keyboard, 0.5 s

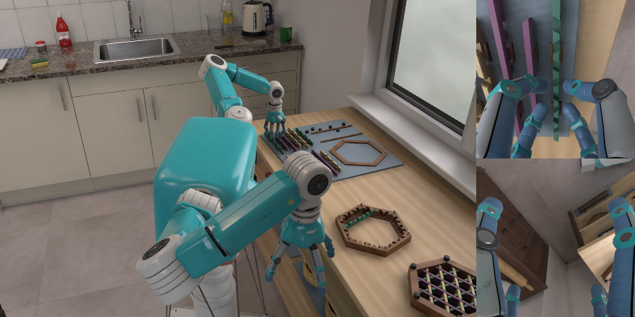R 108 630 640, 0 100 0, 90 0 43, 126, tips 0 -73 123, 72 0 123, 0 72 123, -72 0 123. L 140 910 1734, 1 100 0, -42 0 -91, 26, tips 0 20 123, 20 0 123, 0 -19 123, -20 0 123. Base. Camera 974, -1 51 86, 100 3 0

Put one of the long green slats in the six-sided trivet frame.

L> f4
